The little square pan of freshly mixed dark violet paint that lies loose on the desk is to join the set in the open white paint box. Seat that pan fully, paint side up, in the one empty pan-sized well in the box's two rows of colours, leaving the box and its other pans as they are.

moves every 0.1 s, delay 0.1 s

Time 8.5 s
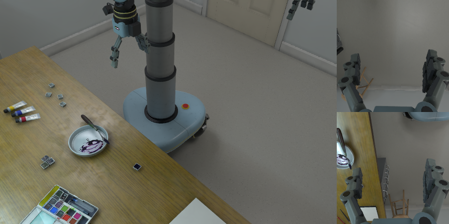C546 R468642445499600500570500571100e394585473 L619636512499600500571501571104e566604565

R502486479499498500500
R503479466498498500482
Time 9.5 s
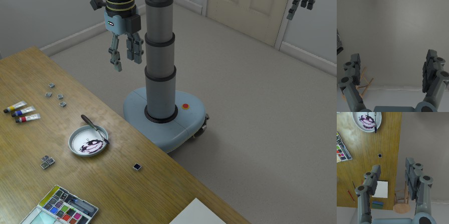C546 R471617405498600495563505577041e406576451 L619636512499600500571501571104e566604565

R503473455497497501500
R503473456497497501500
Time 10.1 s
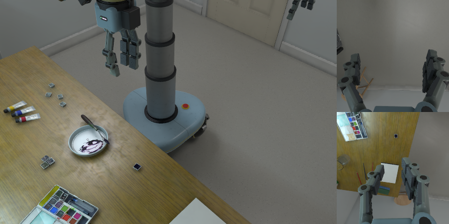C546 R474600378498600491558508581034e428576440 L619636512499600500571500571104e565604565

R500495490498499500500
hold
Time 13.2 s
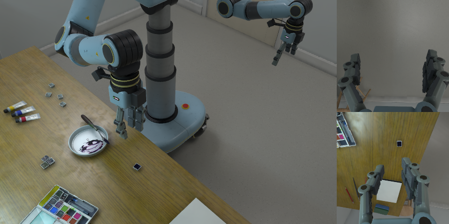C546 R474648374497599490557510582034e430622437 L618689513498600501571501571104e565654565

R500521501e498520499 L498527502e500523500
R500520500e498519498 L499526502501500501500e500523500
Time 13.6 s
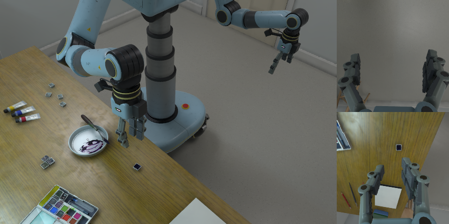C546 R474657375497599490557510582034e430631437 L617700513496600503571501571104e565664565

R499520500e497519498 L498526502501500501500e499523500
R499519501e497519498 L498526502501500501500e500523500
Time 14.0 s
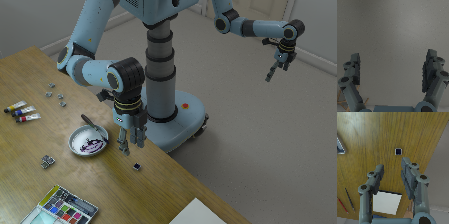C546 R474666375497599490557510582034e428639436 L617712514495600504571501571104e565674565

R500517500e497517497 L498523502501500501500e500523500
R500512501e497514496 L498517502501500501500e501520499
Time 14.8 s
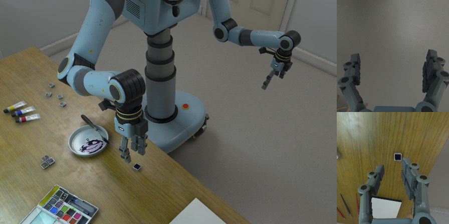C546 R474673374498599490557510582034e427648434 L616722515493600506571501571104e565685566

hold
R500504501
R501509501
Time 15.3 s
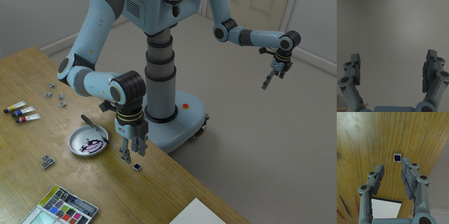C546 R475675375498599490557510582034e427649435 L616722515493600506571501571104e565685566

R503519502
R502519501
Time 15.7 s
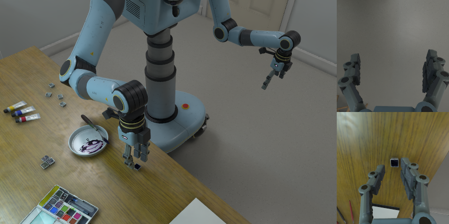C546 R476683375498599490556509582031e427652437 L616722515493600506571501571104e565685566

R501510501500500500500
R500506501
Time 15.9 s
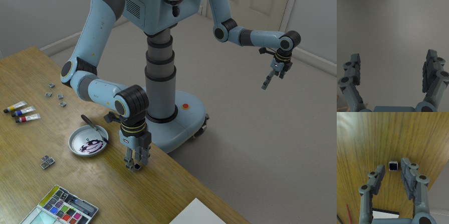C546 R476686375498599490556509582031e427653438 L616722515493600506571501571104e565685566

R500502500
hold
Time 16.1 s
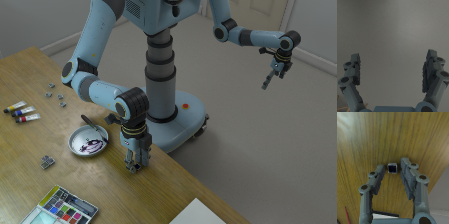C546 R476688375498599490556509582031e427654438 L616722515493600506571501571104e565685566

hold
hold
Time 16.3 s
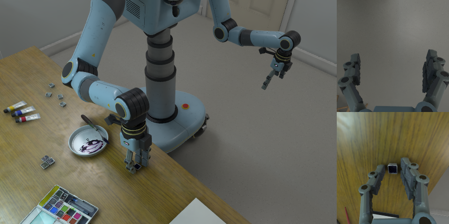C546 R476688375498599490556509582031e427654438 L616722515493600506571501571104e565685566

R500500500500500500482
hold
hold
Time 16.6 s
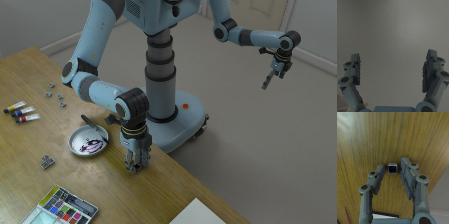C546 R476688375498599490556509582030e427654438 L616722515493600506571501571104e565685566

hold
hold
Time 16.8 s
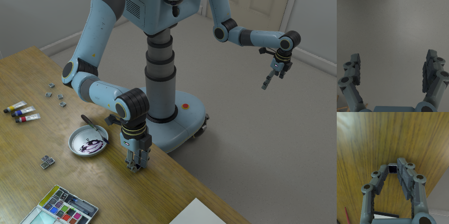C546 R476688375498599490556509582018e427654438 L616722515493600506571501571104e565685566

hold
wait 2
R499492500
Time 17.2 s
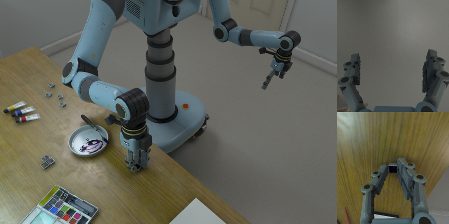C546 R476688375498599490556509582018e427654438 L616722515493600506571501571104e565685566

R497484498
R486479489500499500500
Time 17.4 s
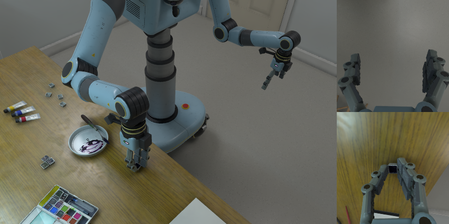C546 R476686375498599490556509582018e427654438 L616722515493600506571501571104e565685566

R474479479500498500500
R465487471500497500500
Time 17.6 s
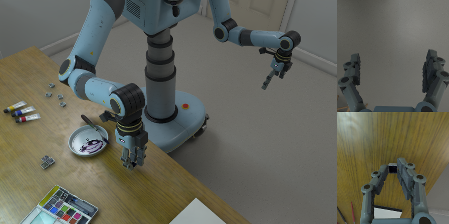C546 R472681372498599490555509583018e426651437 L616722515493600506571501571104e565685566

R461496468500497500500
R459500466499497500500
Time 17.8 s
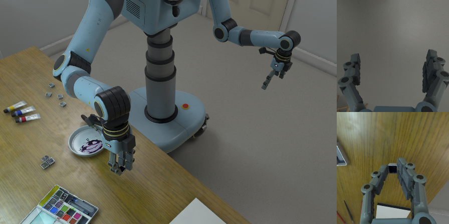C546 R465679365499600491553508584018e424646435 L616722515493600506571501571104e565685566

R458501466499498501500
R458501466498498501500
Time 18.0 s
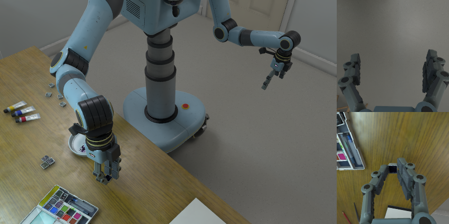C546 R456680358500600491552508585018e423643433 L616722515493600506571501571104e565685566

R460501466498497501500
R463501469
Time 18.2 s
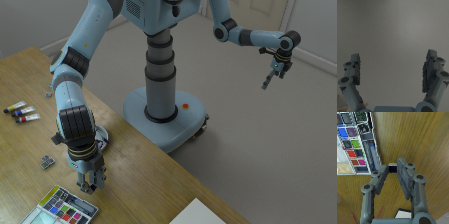C546 R447680351500600491550508586018e424640431 L616722515493600506571501571104e565685566

R468501474499498502500
R477500481
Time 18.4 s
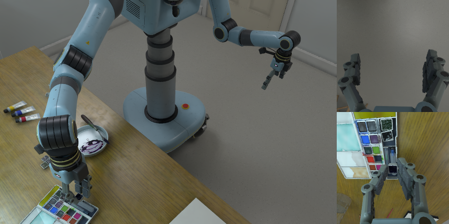C546 R440680345500600491549508587018e428637428 L616722515493600506571501571104e565685566

R487500488
R494500495
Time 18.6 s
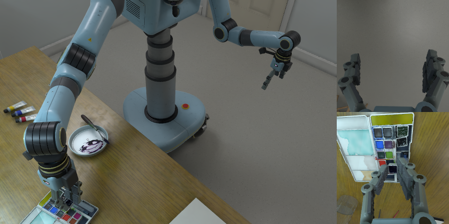C546 R435680341500600491548508587018e432633426 L616722515493600506571501571104e565685566

R498500498
hold
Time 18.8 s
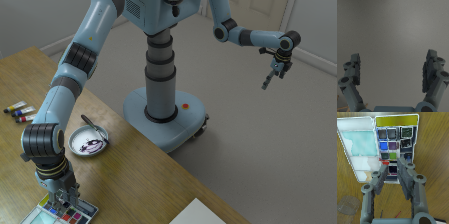C546 R435680340499599490548509587018e434632425 L616722515493600506571501571104e565685566

hold
R503505499
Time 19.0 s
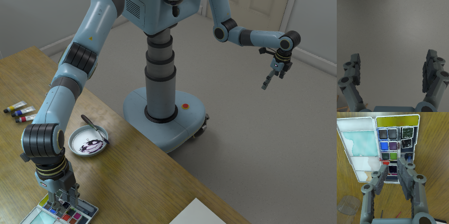C546 R435680340499599490548509587018e434632425 L616722515493600506571501571104e565685566

R505510497500499500500
R505510497
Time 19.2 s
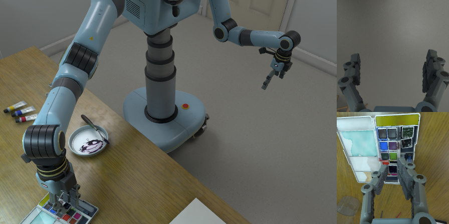C546 R435682340499600490548509587018e434632425 L616722515493600506571501571104e565685566

R503507499
hold
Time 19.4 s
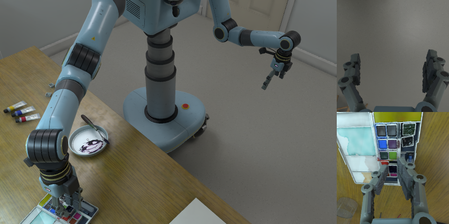C546 R436684339499600490547509588018e436632424 L616722515493600506571501571104e565685566

R500501500
hold
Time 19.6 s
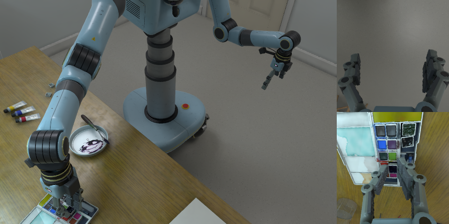C546 R436685339499599490547509588018e436632424 L616722515493600506571501571104e565685566

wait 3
R500500500
R500501500
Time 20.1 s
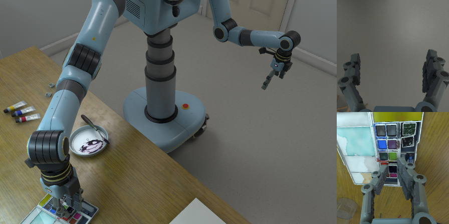C546 R436685339499599490547509588018e437632424 L616722515493600506571501571104e565685566

R500501500
R500501500
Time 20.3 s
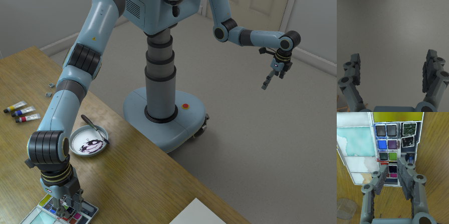C546 R436685339499599490547509588018e437632424 L616722515493600506571501571104e565685566

R500501500
hold
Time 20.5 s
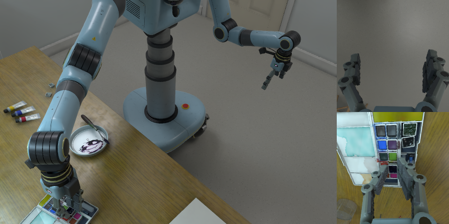C546 R436685339499599490547509588018e437632424 L616722515493600506571501571104e565685566

R500500501
hold
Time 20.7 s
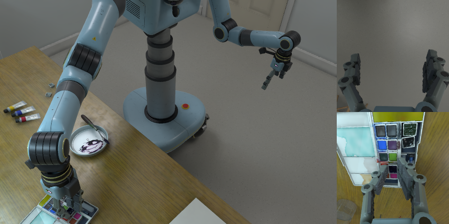C546 R436686339499599490547509588018e437632424 L616722515493600506571501571104e565685566

hold
R499499500500500500510
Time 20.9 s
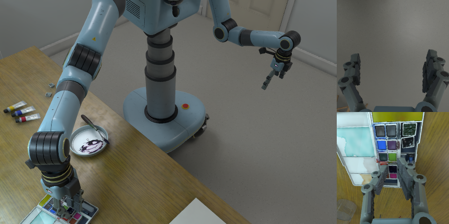C546 R436686339499599490547509588018e437632424 L616722515493600506571501571104e565685566

R500499500500500500506
hold
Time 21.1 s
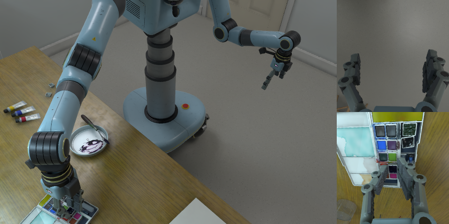C546 R436686339499599490547509588021e437632424 L616722515493600506571501571104e565685566

hold
hold
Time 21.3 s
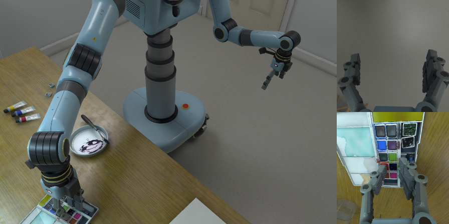C546 R436686339499599490547509588024e437632424 L616722515493600506571501571104e565685566

R499497501
R499495501
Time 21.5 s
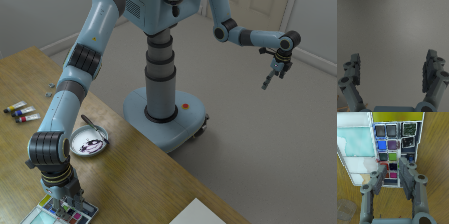C546 R436686339499599490547509588024e437632424 L616722515493600506571501571104e565685566

R499495500499500500485
R500498500
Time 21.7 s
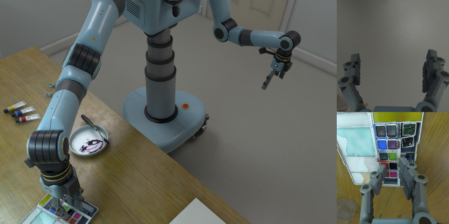C546 R436684339499599490547510588024e437632424 L616722515493600506571501571104e565685566

hold
hold
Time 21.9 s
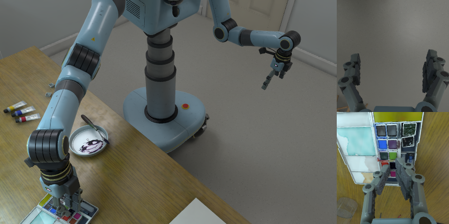C546 R436684339499599489547510588008e436632425 L616722515493600506571501571104e565685566

R500500501
R500502501
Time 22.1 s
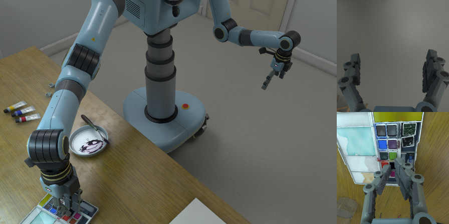C546 R436684339499599489547510588008e436632425 L616722515493600506571501571104e565685566

R500504500
hold
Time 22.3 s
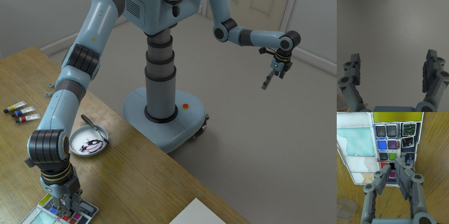C546 R436685339499599489547510588008e436633425 L616722515493600506571501571104e565685566

R500502500
hold
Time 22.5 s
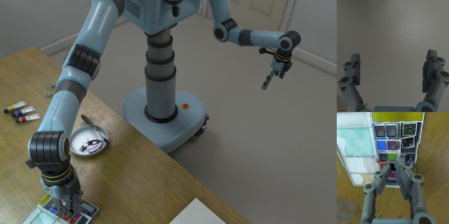C546 R436686339499599489547510588008e436633425 L616722515493600506571501571104e565685566

R500501501
hold
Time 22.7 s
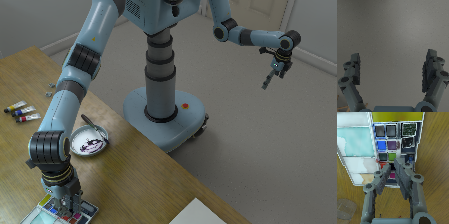C546 R436686339499599489547510588008e436633425 L616722515493600506571501571104e565685566

hold
hold
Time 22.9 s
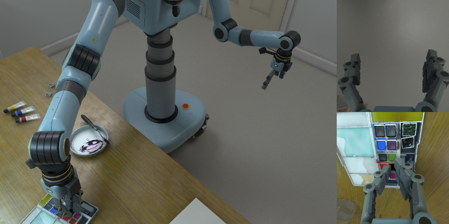C546 R436686339499599489547510588008e436633425 L616722515493600506571501571104e565685566

R499495500
R499488500500500499540
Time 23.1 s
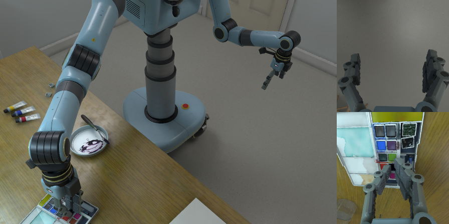C546 R436686339499599489547510588008e436633425 L616722515493600506571501571104e565685566

R500476500500500499540
R500467501500500500540
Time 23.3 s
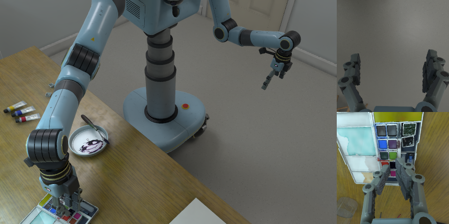C546 R436683339499599489547510588016e436632425 L616722515493600506571501571104e565685566

R500466501500500500540
R500471500500500500540
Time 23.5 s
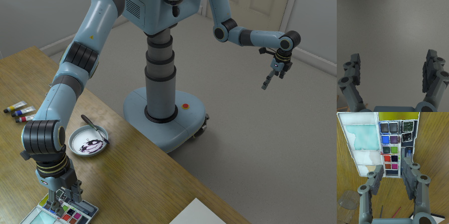C546 R436675339499599489547510588043e435630424 L616722515493600506571501571104e565685566

R499480500501500500540
R500487501501500500540
